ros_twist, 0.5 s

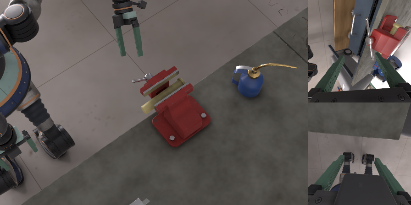R 411 9 999, 0 0 -100, 0 -100 0, 80. L 259 496 895, 68 -32 -66, 73 32 60, 80. Camera 1016 77 2232, -37 25 -90, 60 80 -3

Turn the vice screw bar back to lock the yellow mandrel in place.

right_twist: {linear: {x: 0.000, y: 0.000, z: 0.000}, angular: {x: 0.00, y: 0.00, z: 0.00}}
right_gripper: {position: 0.080}
left_twist: {linear: {x: 0.012, y: 0.003, z: -0.055}, angular: {x: -0.10, y: -0.11, z: 0.03}}
left_gripper: {position: 0.080}
